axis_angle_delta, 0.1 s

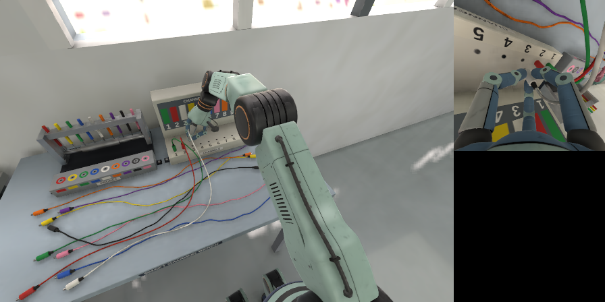R 646 72 95, 5 46 -89, 13 88 46, 10, tips 0 -13 145, 12 6 145, -12 6 145. Base. Camera 48 177 631, 62 -29 -73, -42 -91 0

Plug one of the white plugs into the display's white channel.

position: -0.3 -0.1 -0.3; rotation: 1.00 0.01 -0.09 0.6; gripper: 0.0; thumb: 0.0 1.3 -0.7; index: -1.8 -1.0 -1.1; middle: 1.7 -0.9 -1.1
base: 0.0 0.0 0.0
